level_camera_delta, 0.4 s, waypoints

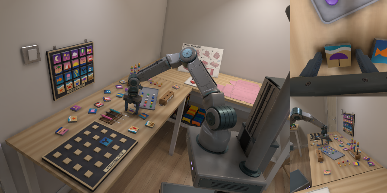R -23 721 1099, 0 100 0, 89 0 -47, 70. Base. Camera 1536, 5 48 87, 100 -9 0

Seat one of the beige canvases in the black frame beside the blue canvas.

R500500500500501500473 B500500500
